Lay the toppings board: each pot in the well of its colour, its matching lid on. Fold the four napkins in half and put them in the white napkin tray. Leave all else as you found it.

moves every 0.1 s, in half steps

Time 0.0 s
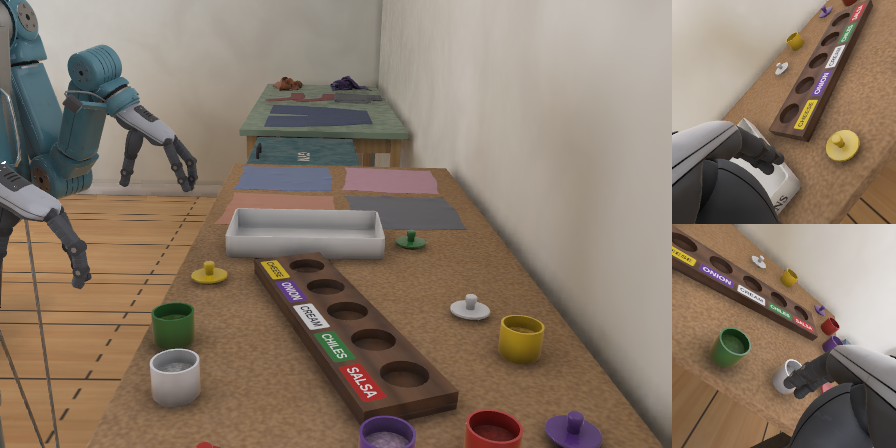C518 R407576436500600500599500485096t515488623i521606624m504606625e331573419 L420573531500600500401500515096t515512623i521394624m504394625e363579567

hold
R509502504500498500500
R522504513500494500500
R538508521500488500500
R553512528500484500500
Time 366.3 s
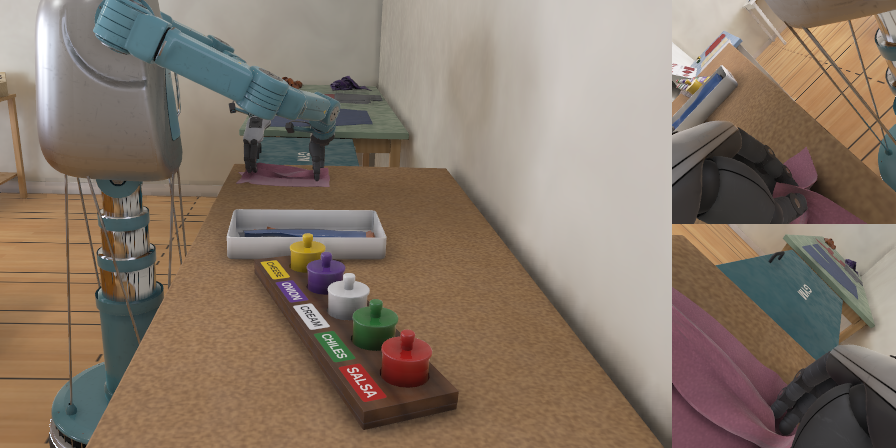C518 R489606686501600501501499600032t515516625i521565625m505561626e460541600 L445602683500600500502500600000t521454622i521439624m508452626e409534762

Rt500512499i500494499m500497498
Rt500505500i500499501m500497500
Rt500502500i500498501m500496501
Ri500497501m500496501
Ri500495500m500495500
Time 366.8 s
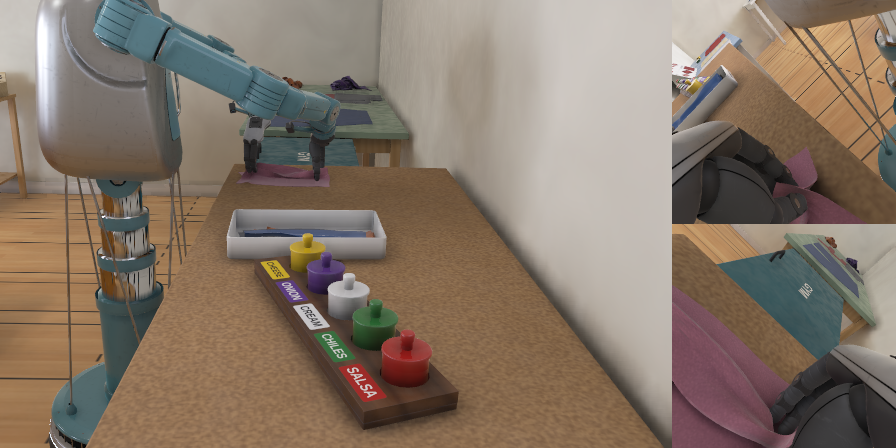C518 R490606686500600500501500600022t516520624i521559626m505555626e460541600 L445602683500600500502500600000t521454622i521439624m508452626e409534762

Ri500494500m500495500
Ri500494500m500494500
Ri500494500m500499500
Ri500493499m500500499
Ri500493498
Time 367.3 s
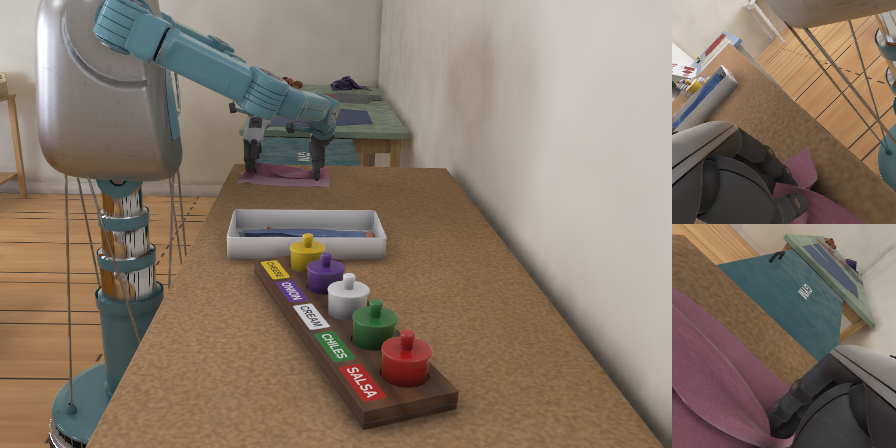C518 R490606686501600501501499600016t516521624i521552626m504553625e460541600 L445602683500600500502500600000t521454622i521439624m508452626e409534762

Rt500506499i500497498m500497499
Rt500510499i500496498m500496499
Rt500512498i500497498m500495498
Rt500510498m500496499
Rt500510498i499496499m500496499
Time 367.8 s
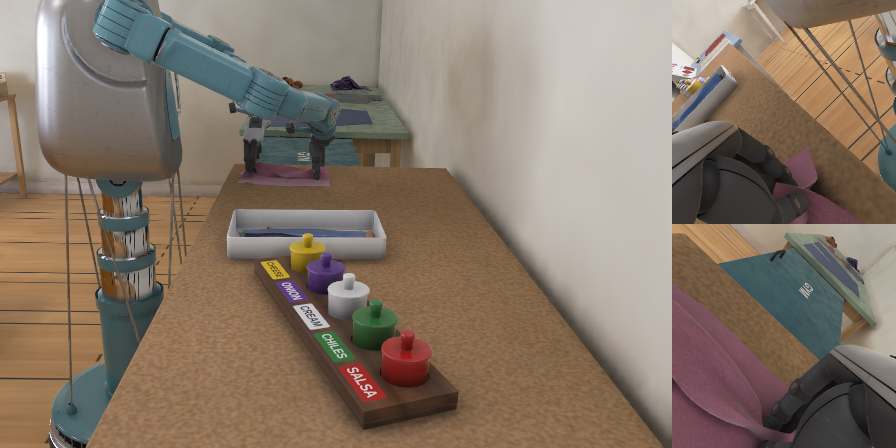C518 R490606685500600500501500600004t515528623i521546623m504548624e460541600 L445602683500600500502500600000t521454622i521439624m508452626e409534762

hold
hold
Rt501509499i500496499m500497500
Rt501509498m500497499
Ri500496498m500496499
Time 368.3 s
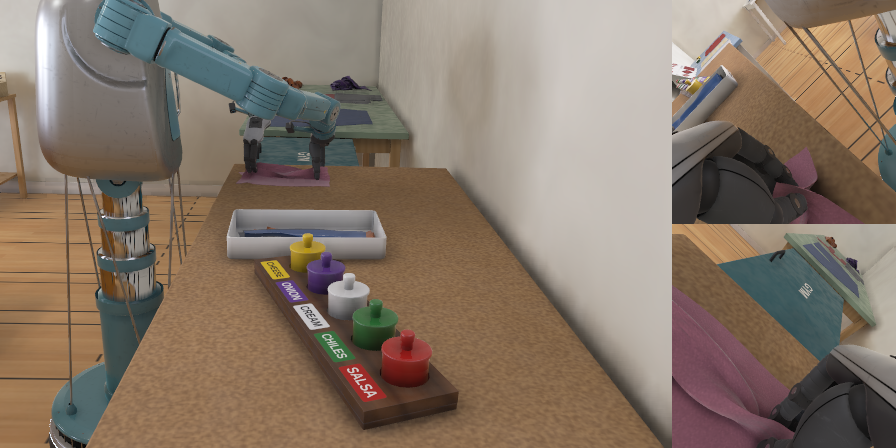C518 R490606686500600500501500600002t515529624i521545624m504547625e460541600 L445602683500600500502500600000t521454622i521439624m508452626e409534762

Rt501511498i499495498
hold
hold
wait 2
R500502498t501514496i500494497m501496498 L502498500
R500498498t502522493i499489495m501493497 L502496500
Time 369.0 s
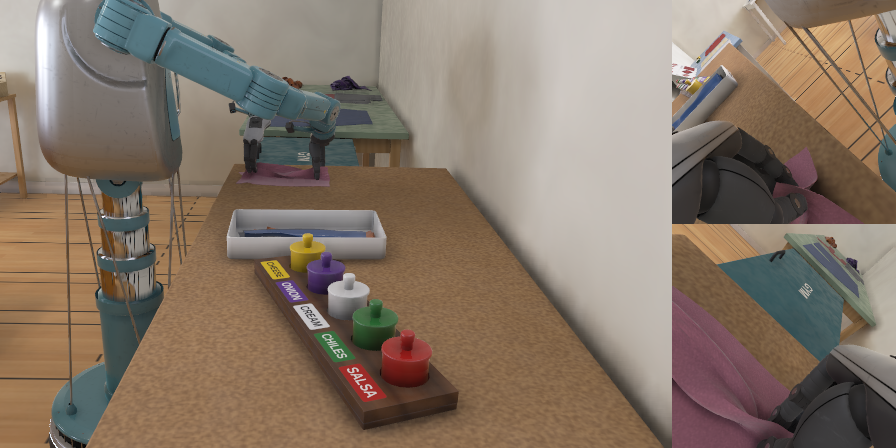C518 R489606686500600500501500600001t515530625i521544624m504547625e460541600 L445602683500600500502500600000t521454622i521439624m508452626e409534762

R500492500t502527490i498486493m501491495 L500492500500498500500
R500486500 L500490500
R500482498t502526490 L500488500
R500480498 L500488500
R500480500 L500488500
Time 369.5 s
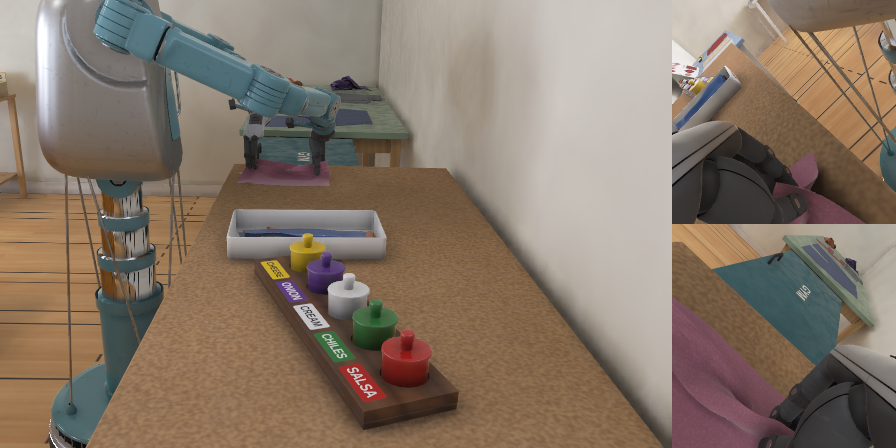C518 R489602685500600500501500600000t515532624i521544623m504545625e461539598 L445599683500600500501500600000t521454622i521439624m508452626e408532763

R500480502 L500488500
R500480500 L500488500500498500500
R500480500 L500488500
R500482500 L500490500
R500484500 L500490500
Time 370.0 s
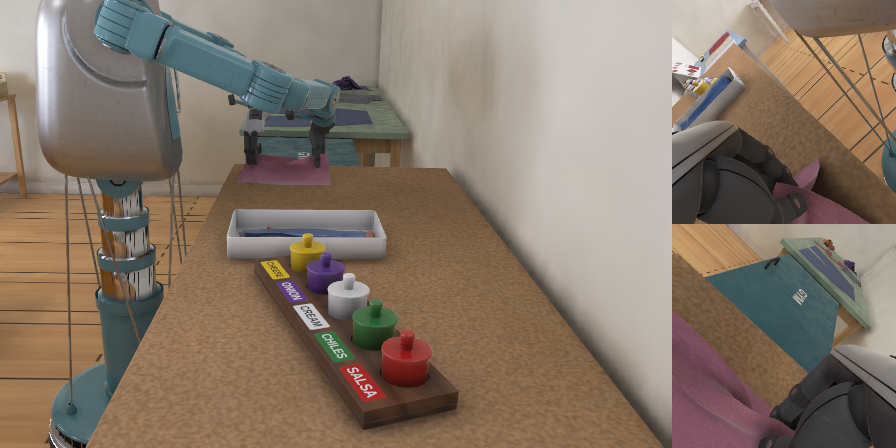C518 R489597686500600500501500600000t515532624i521544623m504545625e463537597 L445596683500600500500500600000t521454622i521439624m508452626e408531764

R500488500
L500496500
R500498500
hold
hold
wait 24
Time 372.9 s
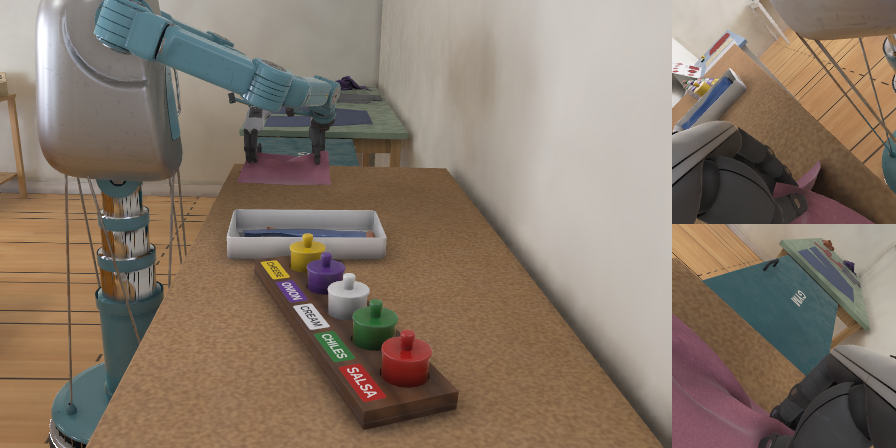C518 R489595686500600500501500600000t515532624i521544623m504545625e463536597 L445595683500600500500500600000t521454622i521439624m508452626e408531764

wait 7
R500498500 L500498500
R502492500500498500500 L500492500500498500500
R502484498t503525490 L500482500500496500500
R504474499500498500500 L502474498500496500500
R507466497500496500500 L505468497500496500500
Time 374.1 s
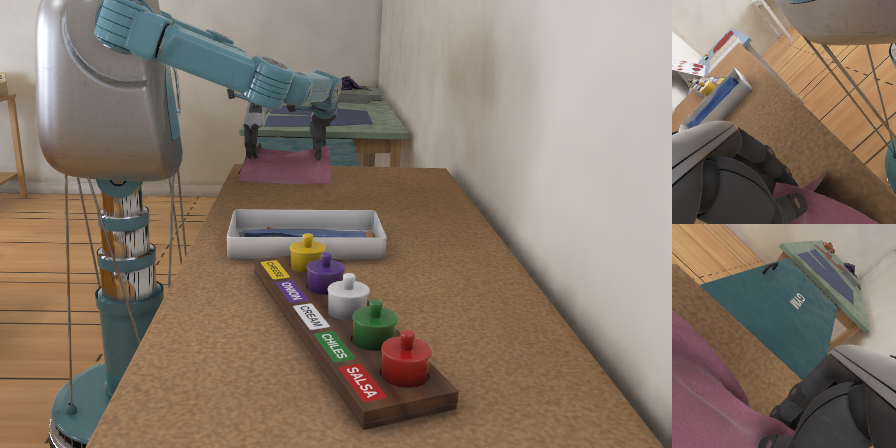C518 R490591685500600500500500600000t515532624i521544623m504545625e464535597 L445591683500600500498500600000t521454622i521439624m508452626e408529764

R511464496500494500500 L511464494500494500500e508478502
R516466493 L516464493500494500500
R520466492500498502500 L519466490
R523468489500498502500 L521470486500498502500
R527472488500498500500 L526474485
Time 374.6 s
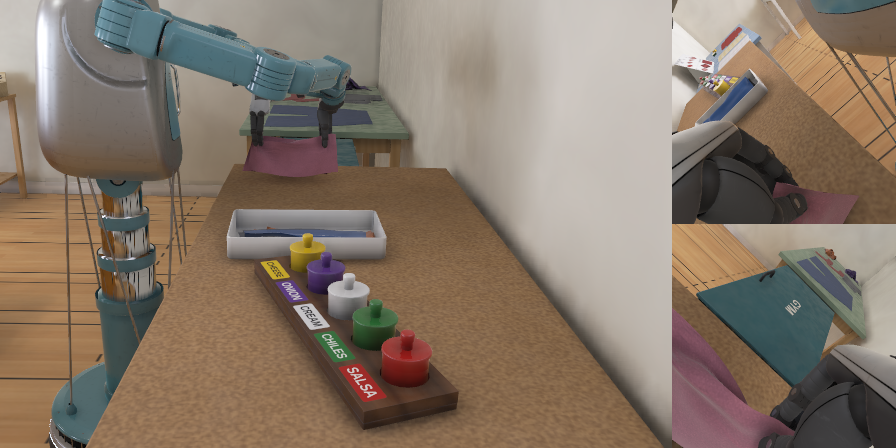C518 R495582683500600500497500600000t515532624i521544624m504545625e465530596 L450582680500600500494500600000t521454622i521439624m508452626e412525763

R530478484 L530476484500498500500
R532480483 L533480481
R533482481 L533484479
R533486479 L534486477
R533490479500498500500 L532488476
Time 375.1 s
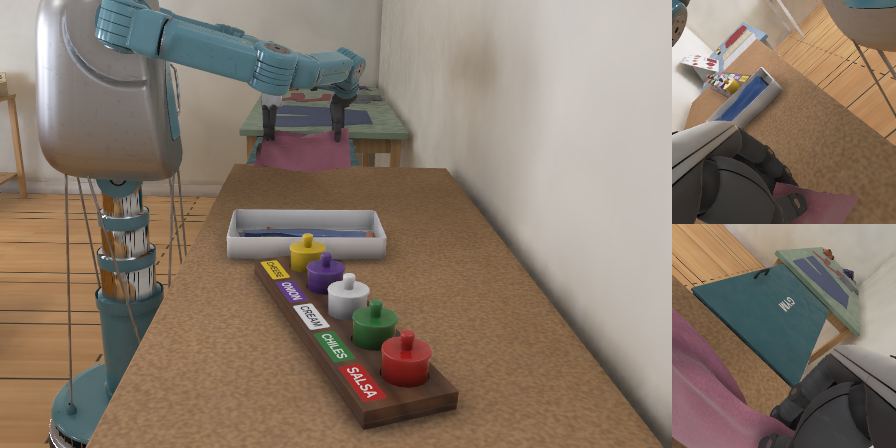C518 R503578678500600500496500600000t515532624i521544624m504545625e466527596 L459578675500600500493500600000t521454622i521439624m508452626e419523758

R531492480 L529492478
R526494483 L525494481
R519496488 L519496488500498500500
R512498490 L512498492
R507498495 L505498495
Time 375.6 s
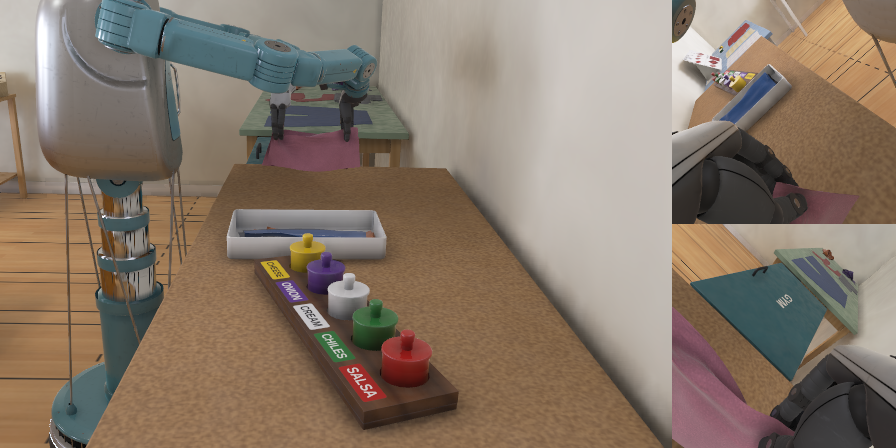C518 R509576674500600500495500600000t515532624i521544624m504545625e466526597 L464576671499600500493500600000t521454622i521439624m508452626e423523753

Re502492498
L500500500
hold
L500500500
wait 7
B500499500
B498493500
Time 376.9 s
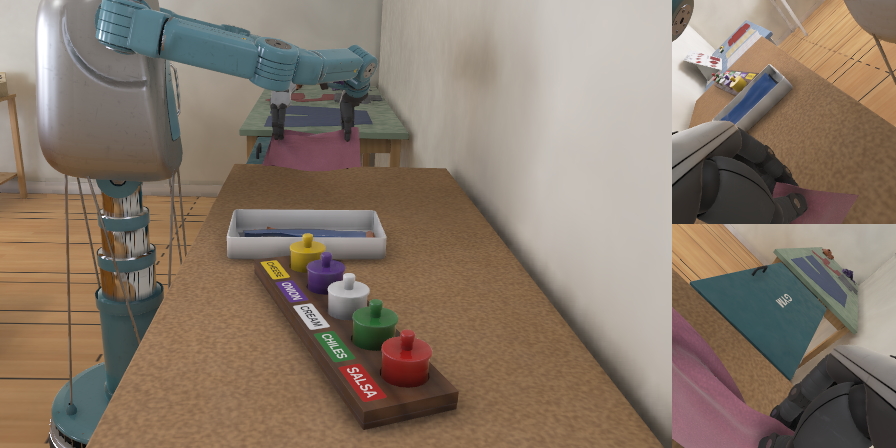C518 R509576674500600500496500600000t515532624i521544624m504545625e467525597 L464576671500600500493500600000t521454622i521439624m508452626e424523752

B496483500
B494471500
B491460500
B489451500
B488445500
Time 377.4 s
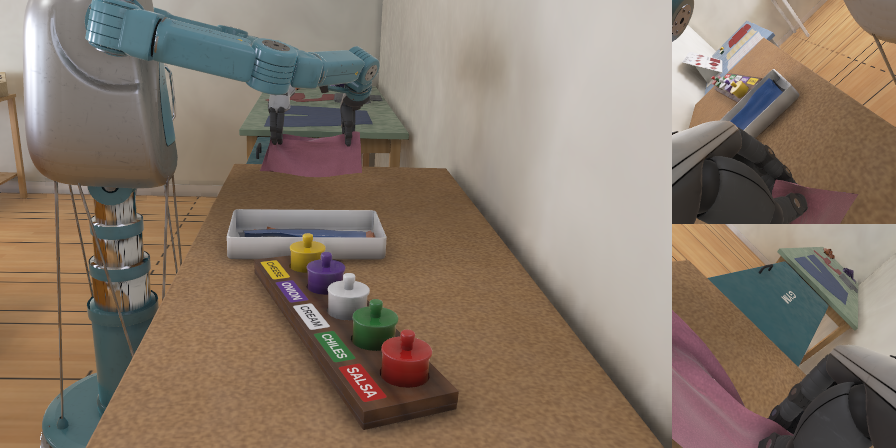C518 R509576656500600500495500600000t515532624i521544624m504545625e467525579 L464576653500600500493500600000t521454622i521439624m508452626e423523735

B487441500
B486438500
B486438500
B487440500
B488445500
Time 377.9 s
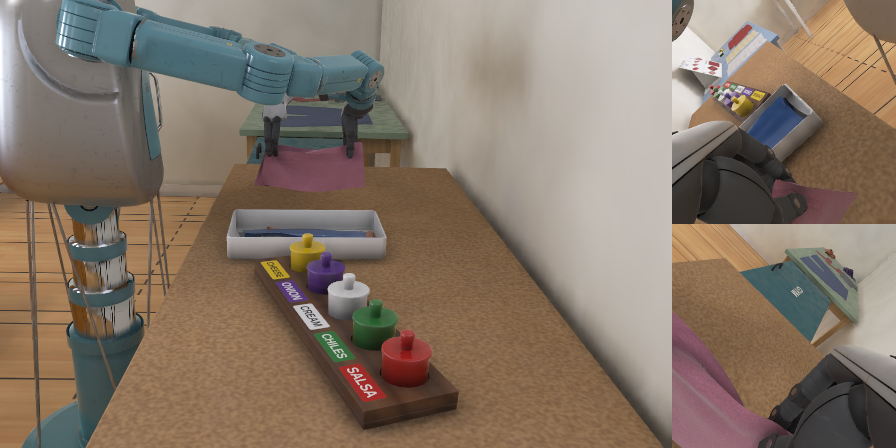C518 R509576621500600500496500600000t515532624i521544624m504545625e467525544 L464576618500600500493500600000t521454622i521439624m508452626e424523700

B489451500
B491459500
B493469500
B496480500
L499500504498500500500 B498491500
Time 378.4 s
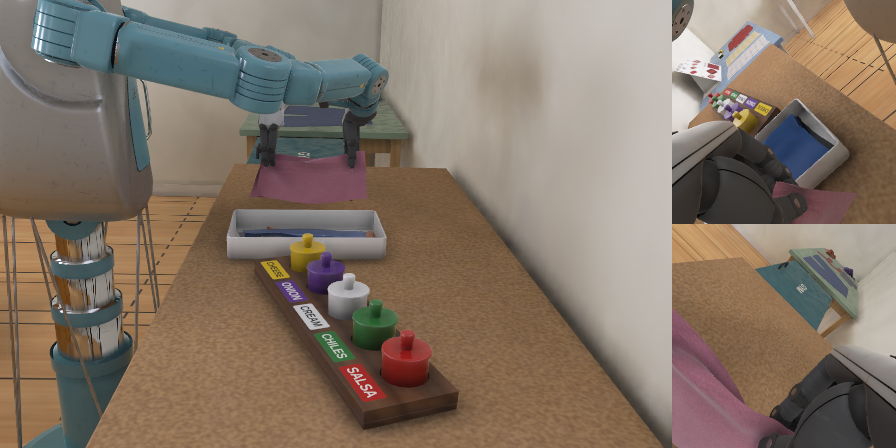C518 R509576600500600500496500600000t515532624i521544624m504545625e467525523 L464576597500600501493499600000t521454622i521439624m508452626e424523679

hold
hold
hold
R500500498
hold
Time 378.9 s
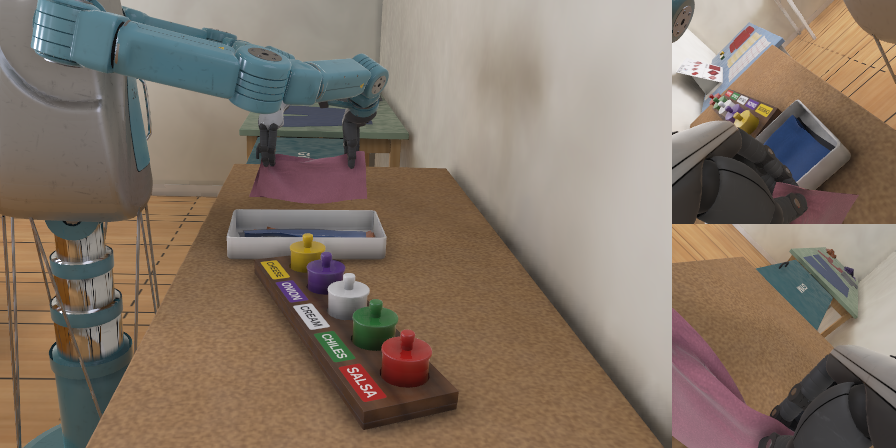C518 R509576600500600500495500600000t515532624i521544624m504545625e467525523 L464576597500600500493500600000t521454622i521439624m508452626e424524679

hold
hold
hold
hold
hold
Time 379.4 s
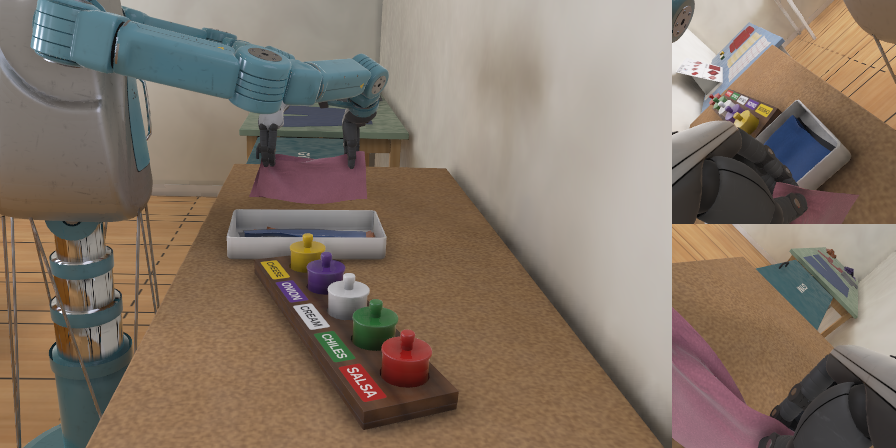C518 R509576600500600500496500600000t515532624i521544624m504545625e467525523 L464576597500600500493500600000t521454622i521439624m508452626e424524679

hold
hold
hold
hold
hold
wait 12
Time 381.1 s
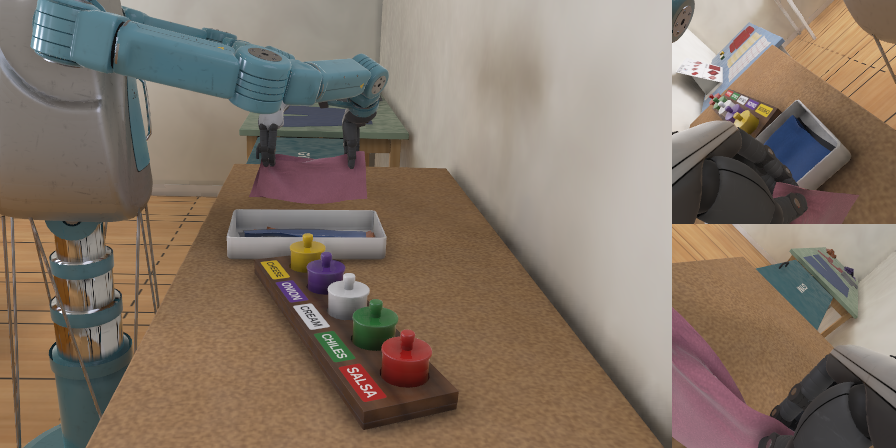C518 R509576600500600500496500600000t515532624i521544624m504545625e467525523 L464576597500600500493500600000t521454622i521439624m508452626e424524679

hold
hold
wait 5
R500498492 L500498492
R498498481 L498498479
R499498467 L499496469
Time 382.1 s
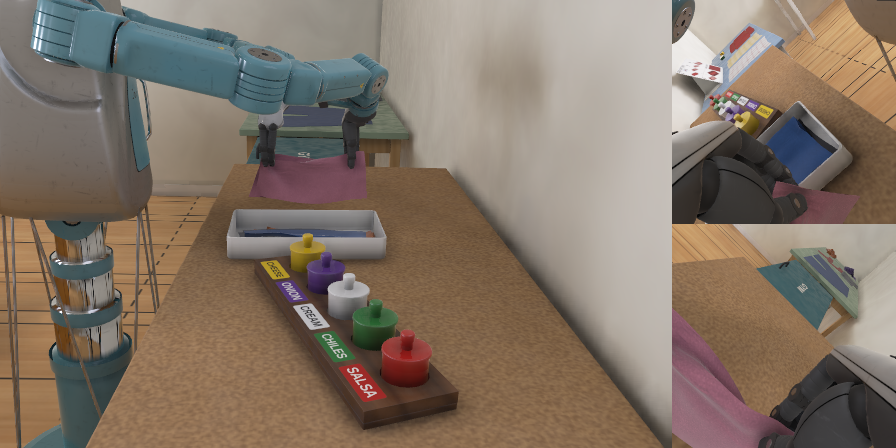C518 R509576598500600500496500600000t515532624i521544624m504545625e467525520 L464576595500600500493500600000t521454622i521439624m508452626e425524678

R499496459 L498496461
R500494455 L500496455
R498494453 L498496453
R498496451 L498494451
R498496451 L497494450
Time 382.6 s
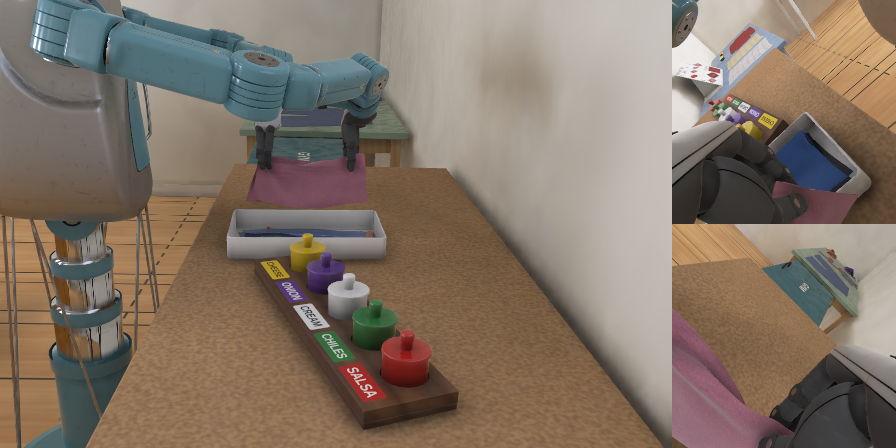C518 R508575587500600500496500600000t515532624i521544624m504545625e467526508 L463575583500600500493500600000t521454622i521439624m508452626e430524670

R498494451 L498494451
R498494451 L498494451
R498496451 L498496451e520490463
R498496451 L498496451
R500498451e492494459 L500496451
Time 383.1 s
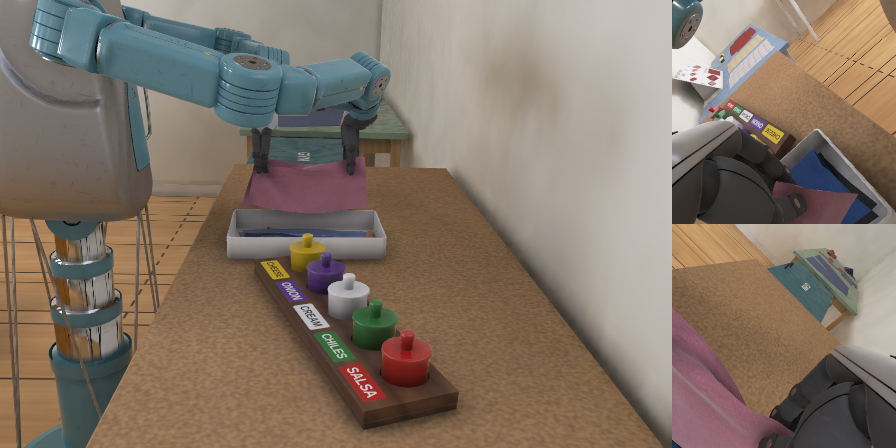C518 R508573574500600500496500600000t515532624i521544624m504545625e465526496 L463573570500600500493500600000t521454622i521439624m508452626e436522660

R500500451e492492459 L500498451
R502498451 L502500451
R503500449 L500500451
R503500449 L500500451
R503500449 L502500451
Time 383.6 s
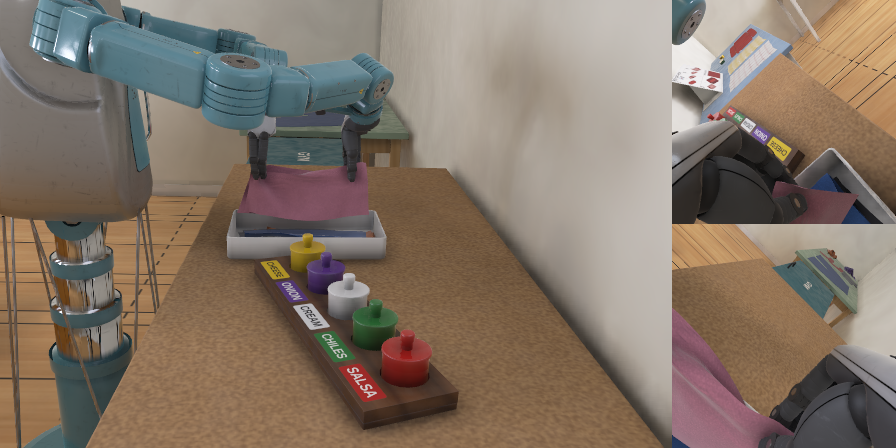C518 R508573560500600500496500600000t515532624i521544624m504545625e462526486 L463573557500600500493500600000t521454622i521439624m508452626e439523648

R502500451 L503500449
R500500451 L501500449
R503500449 L500500451
R503500449 L500500451
R502502451 L502502451
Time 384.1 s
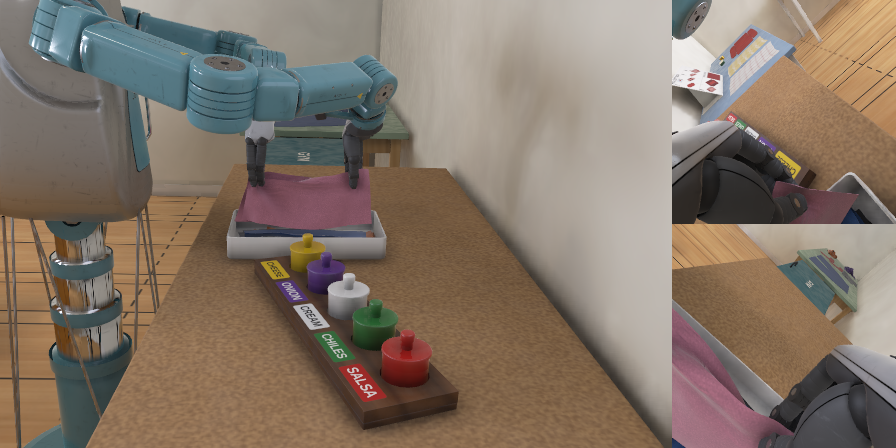C518 R508573547500600500496500600000t515532624i521544624m504545625e458526478 L463573544500600500493500600000t521454622i521439624m508452626e441523636

R502502451 L502504451e502494451
R502506451 L502506451
R502510451 L500508451
R502514453 L500514453
R503518458 L503518460
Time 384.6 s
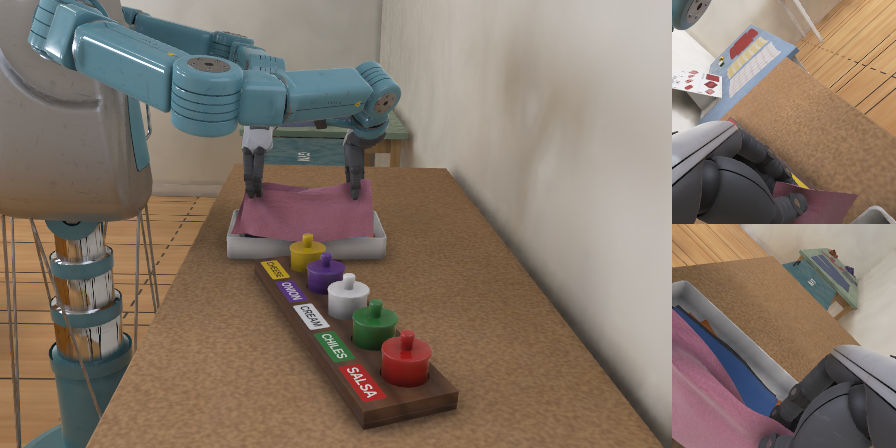C518 R509575534500600500495500600000t515532624i521544624m504545625e454526472 L464575531500600500493500600000t521454622i521439624m507452626e441523623

R502526472 L502524472
R501532488 L501532488
R498534508 L498534508
R499532522e507508514 L499532524
R499528534 L499528534
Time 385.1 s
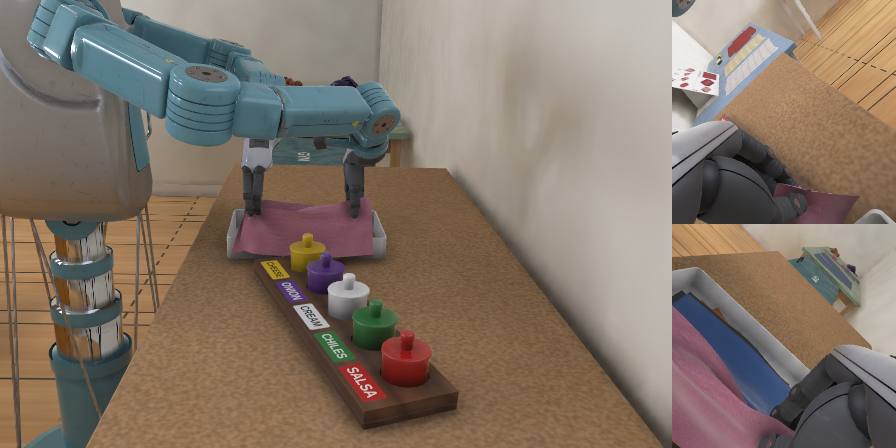C518 R509583533500600500496500600000t515532624i521544624m504545625e453528472 L464583529500600500493500600000t521454622i521439624m507452626e439528620

R499524543 L499526541e495530540
R498522547 L498522545e495530544
R498518547 L498518547
R498516547 L498516547
R498516547 L496516546
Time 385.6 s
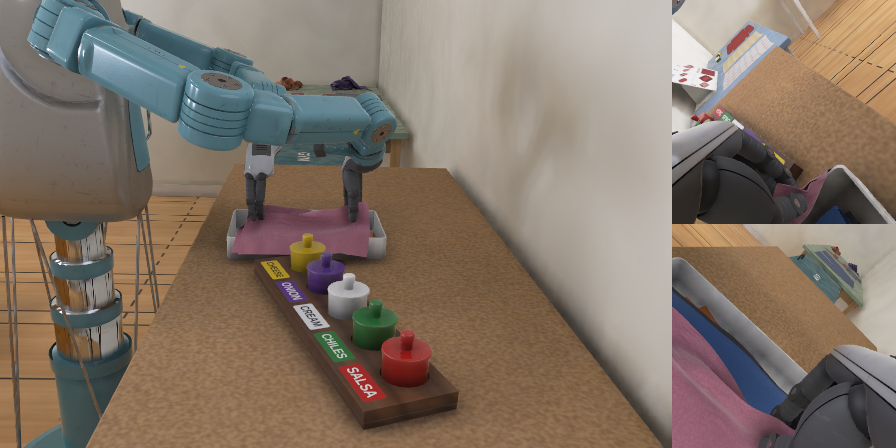C518 R508589544500600500495500600000t515532624i521544624m504545625e457532479 L464589541500600500493500600000t521454622i521439624m508452626e438533632

R498516547 L498516547
R498518545 L498518547
R497522544 L498522545
R497524542 L497524542
R499524534 L499524534
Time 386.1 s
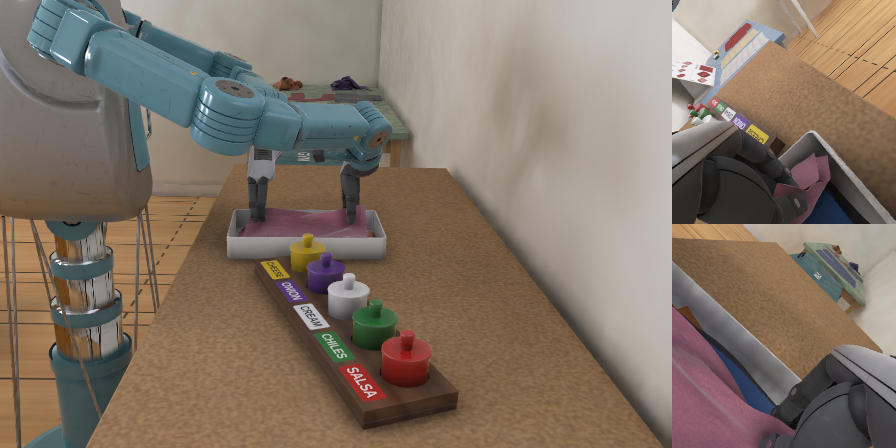C518 R508594556500600500495500600000t515532624i521544624m504545625e459535487 L463594553500600500493500600000t521454622i521439624m507452626e436536643

R500522529 L500522529
R500518520 L500518520
R499512514 L499514512
R501506504
L500502502
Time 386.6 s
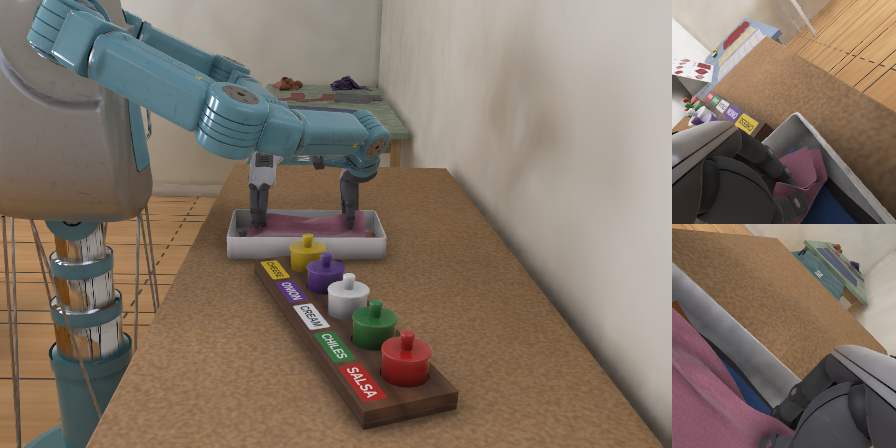C518 R508598561500600500496500600000t515532624i521544624m504545625e460537491 L463598558500600500493500600000t521454622i521439624m507452626e435539646

R500500500
hold
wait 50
Rt502524491i498488493m501495496 Lt497485493i499509497
Rt501513496i499500499m500505499 Lt496497498i499503499m497500497
Rt500499500i500518503m500514501 Lt494513502i500495501m497486499
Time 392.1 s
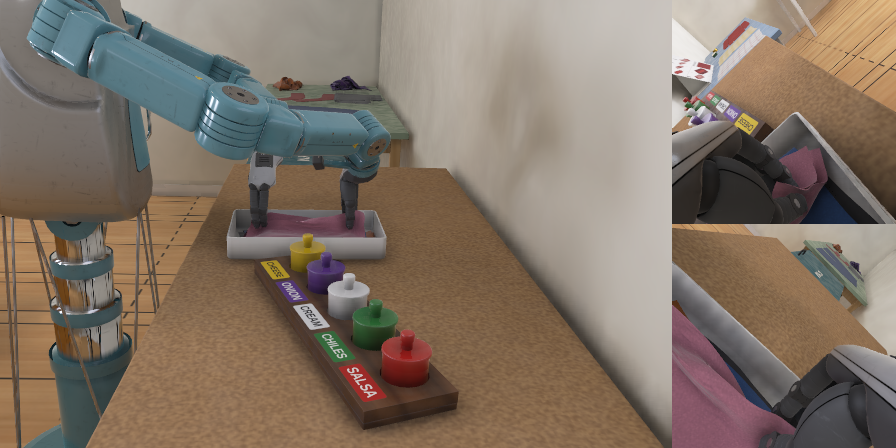C518 R508598561500600500496500600000t515535623i521548624m505548624e460537491 L463598558500600500493500600000t521455621i521439624m506451625e435539646

Rt500491501i500522502m499522502 Lt494521503i500492502m498480500
Rt500487501i500521500m499519501 Lt495523503i500491502m499481501
Rt500491501i500511499 Lt498513501i500495501
Ri500504500 Lt500504500
Rm500501500
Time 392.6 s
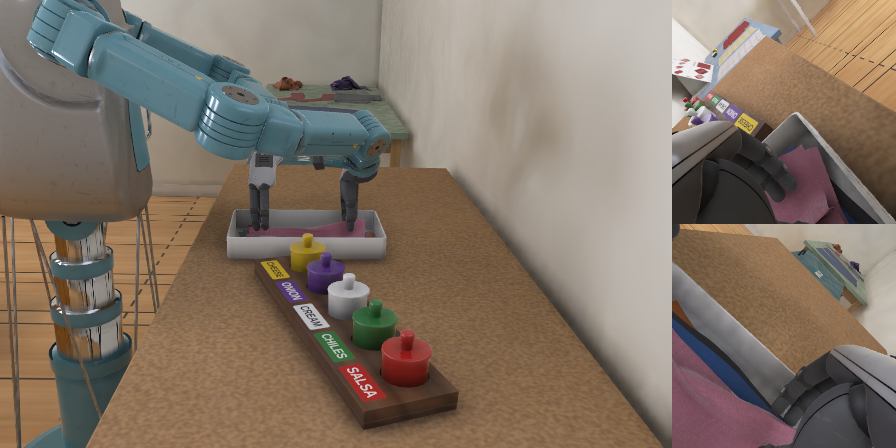C518 R508598561500600500495500600031t515524624i521570626m504569625e460537491 L463598558500600500493500600031t515476624i521430626m504430625e435539646

hold
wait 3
R499494504e504490501 L499494504
R500488508 L500488508
R501482515 L501482515
R498480520 L500480518
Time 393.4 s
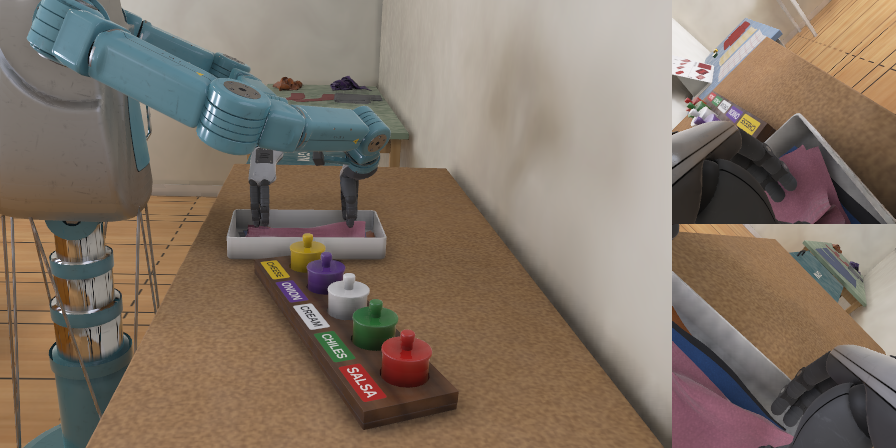C518 R508596563500600500496500600031t515524625i521569626m504569625e461535492 L463596559500600500493500600030t515476624i521430626m504430625e435537648

R499478522 L499478522
R499476522 L497476522
R500472520 L499472522e501478523
R501470516 L498470518
R500468510 L499470512
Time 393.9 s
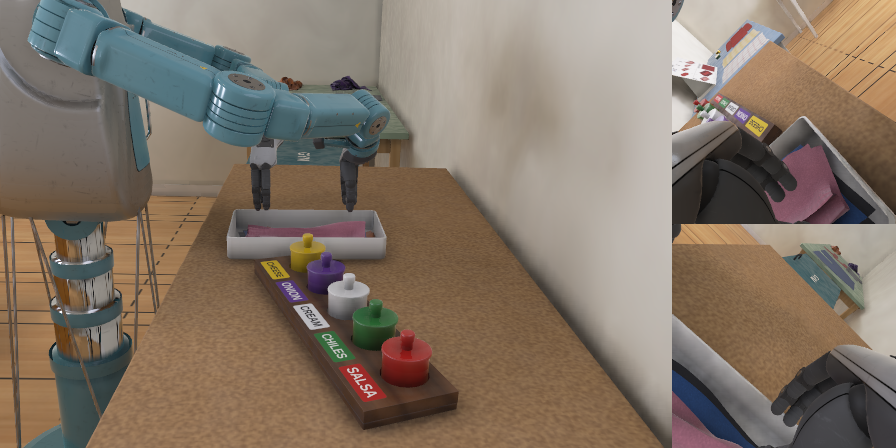C518 R508589568500600500496500600031t515524625i521569626m504569625e463533494 L463589565500600500493500600030t515476624i521430626m504430625e435533654

R499468506 L499468504
R500466498 L500466498
R501466494 L501466494
R500464492 L500466490
R500466490 L500466490
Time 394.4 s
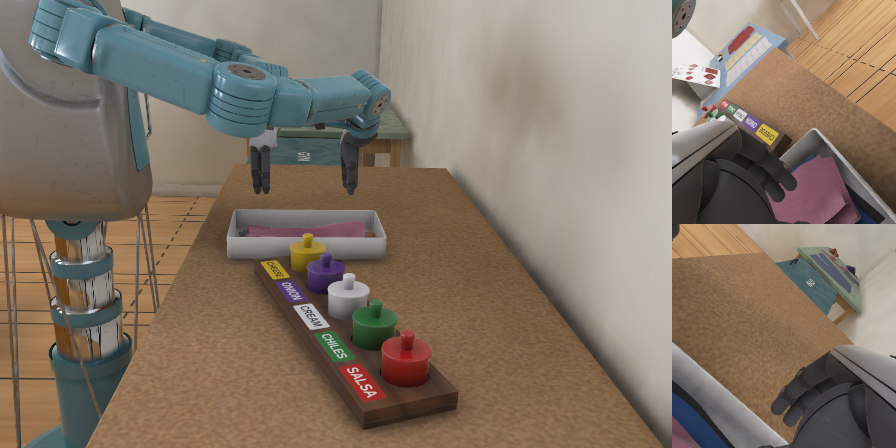C518 R508580568500600500495500600031t515524625i521569626m504569625e463529492 L463580565500600500493500600030t515476624i521430626m504430625e436529655

R500470492 L500468492
R501474494 L499474494
R501482496 L499482496
R501488496 L501488496
R500494498 L500494498
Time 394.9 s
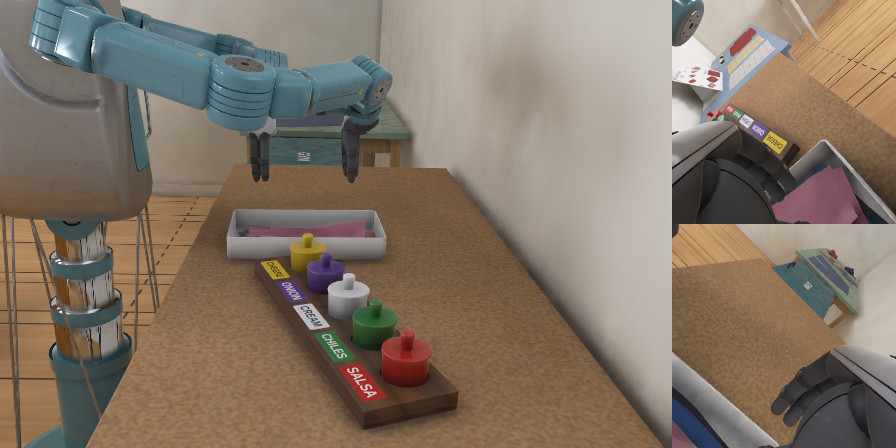C518 R508574566500600500495500600031t515524625i521569626m504569625e463527491 L463574563500600500493500600030t515476624i521430626m504430625e437526654

hold
hold
hold
R493504496 L500500502
R485510493 L497500503
R478516487e493502476 L494500507
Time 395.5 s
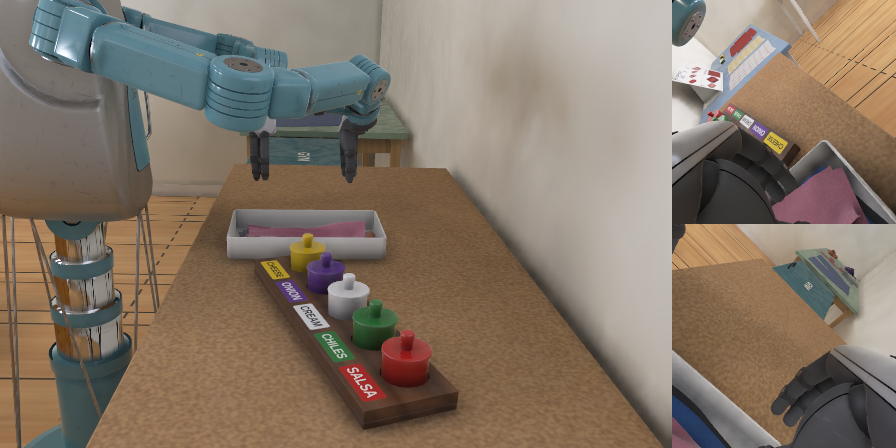C518 R506575565500600500496500600031t515524625i521569626m504569625e463527489 L463574563500600500493500600030t515476624i521430626m504430625e437526654

R472520486 L492500508
R469520483 L492500510
R467522483500498500500 L489498512
R467522481 L489500512
R467524481 L489500512
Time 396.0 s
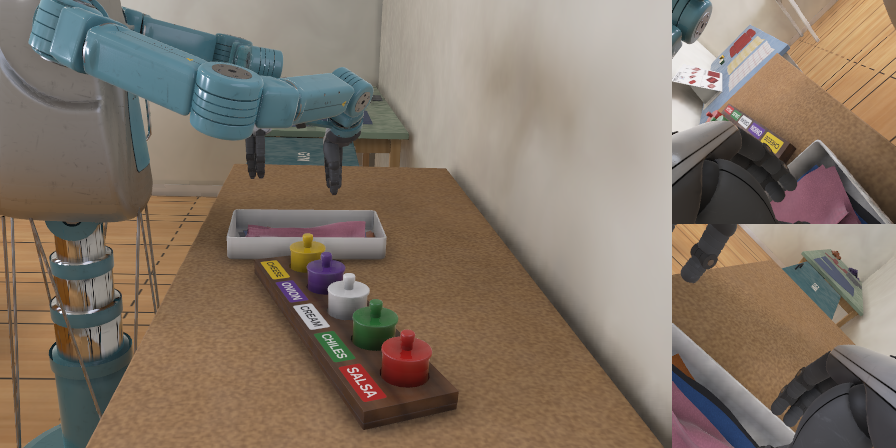C518 R498580561500600500495500600031t515524625i521569626m504569625e459529481 L460574566500600500493500600030t515476624i521430626m504430625e436526657

R467526483500498502500 L491502512e495492513
R468528485 L491502512
R470532487 L491500512
R472536490500500500500 L491502512
R475536493 L491502512
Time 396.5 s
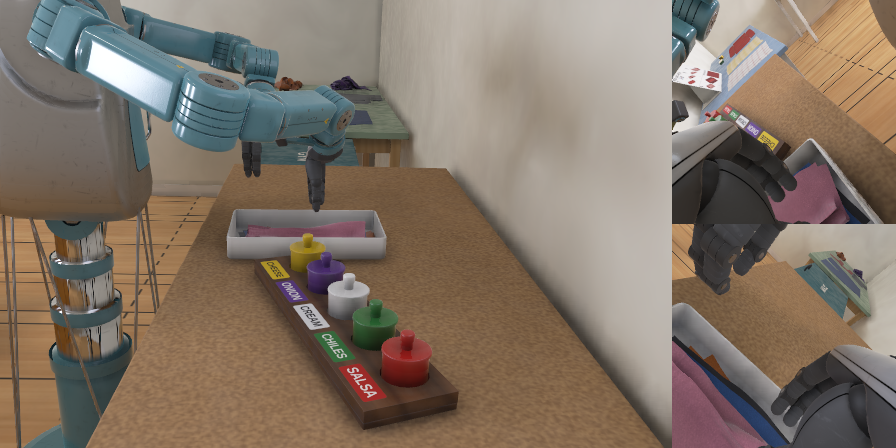C518 R490588557500600500494500600031t515524625i521569626m504569625e455532476 L458574569500600500493500600030t515476624i521430626m504430625e434525661

R477536493 L491504512
R481540494 L491504512
R489540495 L493504513500498500500
R494538499 L495502511
R498532500 L496502509
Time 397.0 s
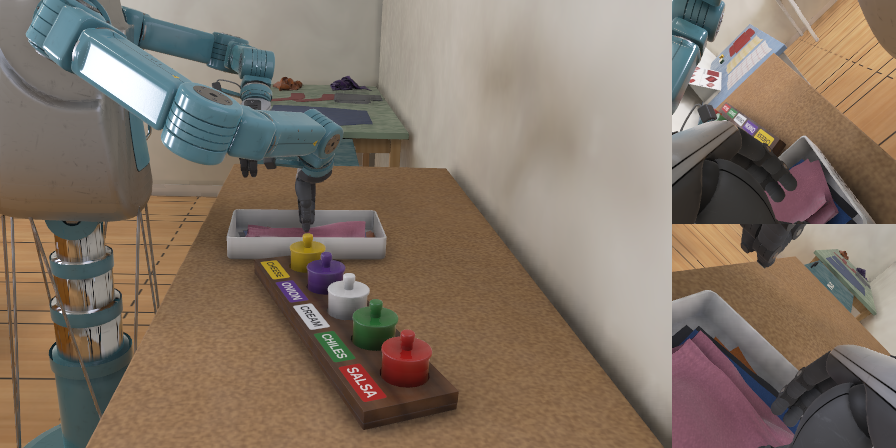C518 R486598556500600500494500600031t515524625i521569626m504569625e452536475 L456575573500600500492500600030t515476624i521430626m504430625e433525664

R500526500 L496502507
R500516500
R500508500 L498500502
hold
L500500500
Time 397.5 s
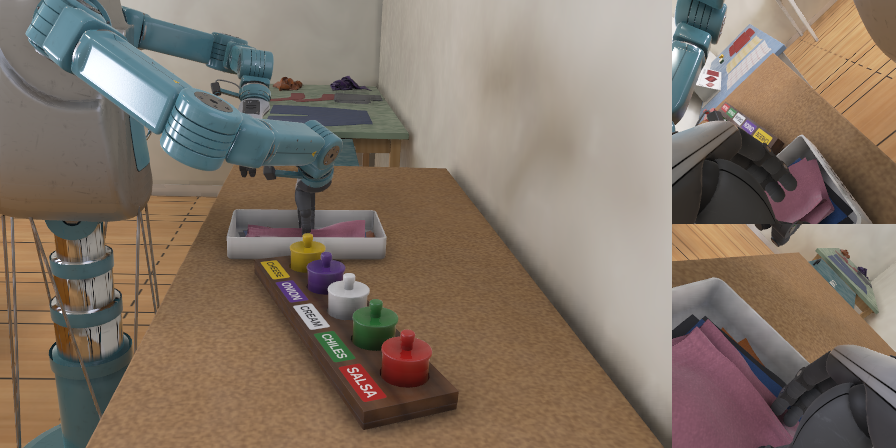C518 R486602556500600500494500600031t515524625i521569626m504569625e452538475 L455575574500600500492500600030t515476624i521430626m504430625e432526666

hold
hold
R500502500
R500504500
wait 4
Ri500510500m500509500
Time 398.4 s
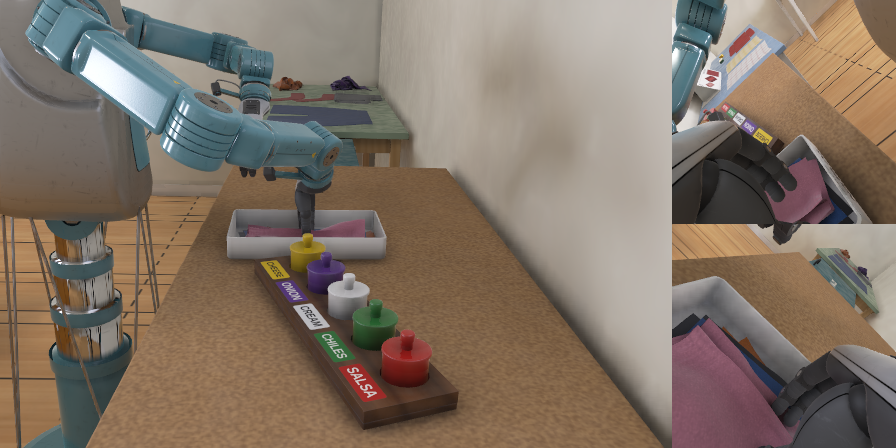C518 R486603556500600500494500600031t515524625i521569626m504569625e452538475 L455575574500600500492500600030t515476624i521430626m504430625e432526665

Ri500514501m501513503
Ri500514501m501513503
Ri500509501m500514502
Ri500507500m500512500
Ri500507500m500511499
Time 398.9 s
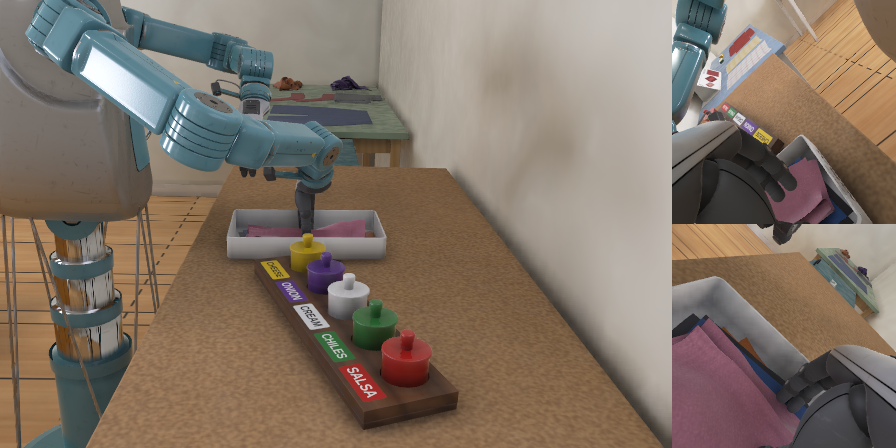C518 R486603556500600500494500600049t515524625i521587627m504589628e452538475 L455575574500600500492500600030t515476624i521430626m504430625e432526665

Ri500506500m500510498
Ri500505500m500510498
Ri500505500m500509498
Ri500505500m500505499
Ri500505499
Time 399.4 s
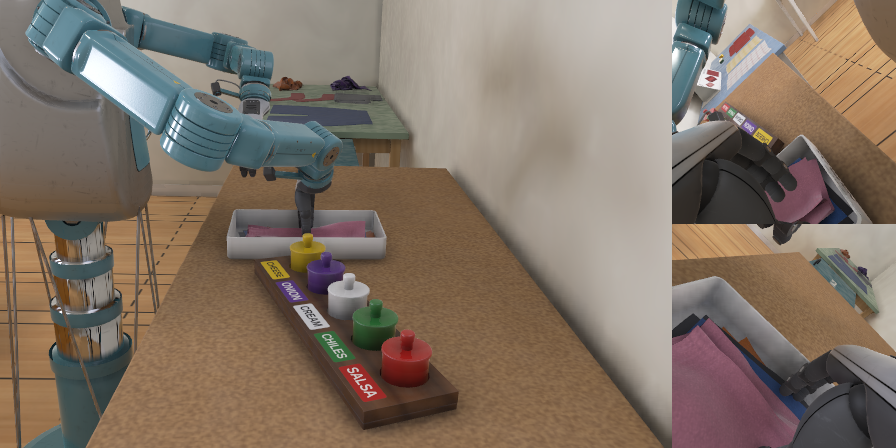C518 R486603556500600500494500600061t515524625i521597627m504603625e452538475 L455575574500600500492500600030t515476624i521430626m504430625e432526665

Ri500507498
hold
R494498499i500497500m500495500
R484492499i500488500m500489500e500490490
R482488500i500488500m500488500
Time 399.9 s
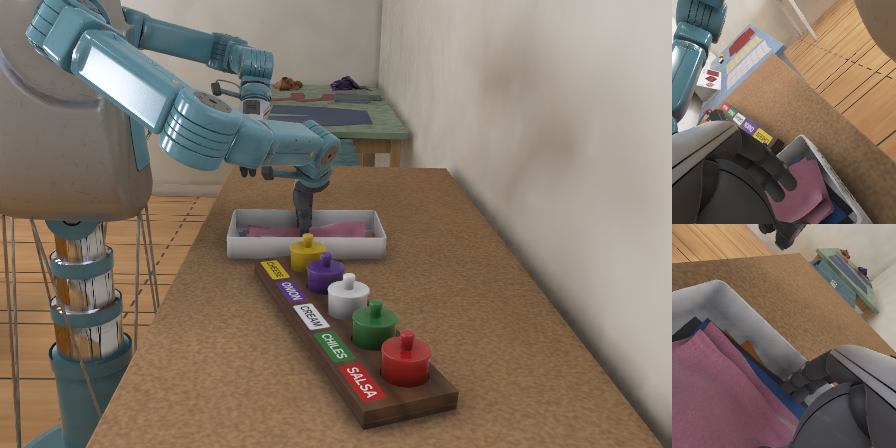C518 R485602556500600500494500600058t515524625i521596626m504598625e451537474 L455575574500600500492500600030t515476624i521430626m504430625e432526665

R490484500i500491500m500488500
R498484500i500490500m500488500
R500484500t500497500i500489500m500488500
R500488500t500496500i500490500m500488500
R500492500t500497500i500489500m500488500
